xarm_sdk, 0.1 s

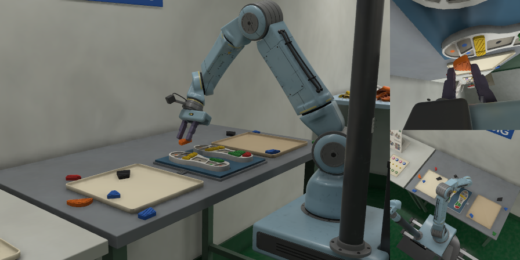R 534 94 85, 0 56 -83, -100 1 1, 28. Base. Camera -365 1087 382, 63 -75 -20, -76 -65 0
arm.set_servo_cartesian([534.4, 93.8, 85.2, 179.2, 33.7, -91.1])
arm.set_gripper_position(326)
base.move(0.0, 0.0, 0.0)

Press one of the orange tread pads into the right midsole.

arm.set_servo_cartesian([551.4, 108.7, 70.2, 180.0, 33.7, -94.6])
arm.set_gripper_position(210)
